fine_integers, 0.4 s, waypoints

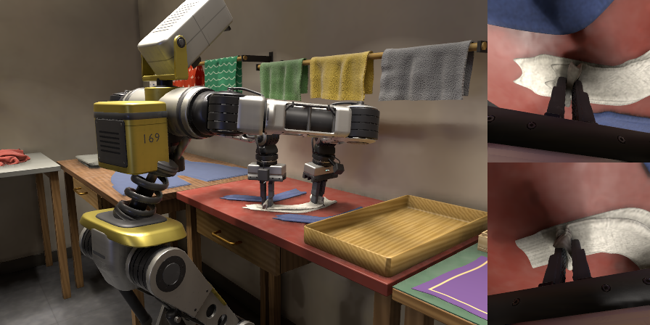R 461 -198 784, 4 17 -98, -98 20 0, 10. L 335 -97 784, 0 0 -100, 38 -92 0, 10. Base. Camera -580 -852 1130, 72 67 -18, 68 -73 -2
46127,-19800,78434,-18937,23274,1683,1024,33510,-9748,78406,30789,6078,67,1050,0,0,0

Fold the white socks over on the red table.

46946,-19803,78295,-18940,23277,1688,3022,33197,-9015,78259,30798,6087,60,3024,8,1,-3
